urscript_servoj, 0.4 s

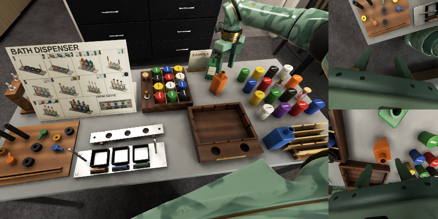R joints 89 53 -91 63 -127 111 144, 525 -458 151, -20 -3 -98, 17 -99 0, 59. L joints 126 77 -107 109 140 -120 28, 421 414 311, 0 1 -100, -71 -71 -1, 60. Torso joints 311. Base. Head -22 55. Camera 143 -27 585, 53 -21 -82, -38 -93 0
servoj([1.5555, 0.9194, -1.5938, 1.0932, -2.2192, 1.9441, 2.5152]) # right
rq_move(117) # right
servoj([2.1975, 1.3370, -1.8709, 1.9032, 2.4355, -2.0993, 0.4901]) # left
rq_move(116) # left
set_torso([0.311])
set_base([0.000, 0.000, 0.0000])
set_head([-0.3860, 0.9663])

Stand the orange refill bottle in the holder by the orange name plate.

servoj([1.5147, 0.8928, -1.5897, 1.0476, -2.2129, 1.9101, 2.5158]) # right
rq_move(6) # right
set_base([0.000, 0.000, -0.0001])
